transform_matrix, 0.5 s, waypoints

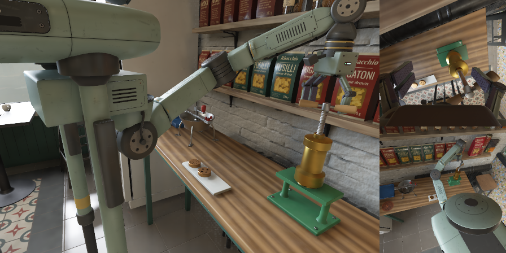R 652 -328 308, -1 1 -100, -54 -84 0, 119. Base. Camera -16 -515 451, 63 70 -34, 75 -66 2
matrix: 0.842 -0.539 -0.014 0.652 -0.539 -0.842 0.008 -0.328 -0.016 0.000 -1.000 0.308; gripper: 0.119
base: 0.000 0.000 0.000

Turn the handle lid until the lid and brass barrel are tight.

matrix: 0.843 -0.539 -0.006 0.583 -0.538 -0.843 0.006 -0.285 -0.008 -0.001 -1.000 0.307
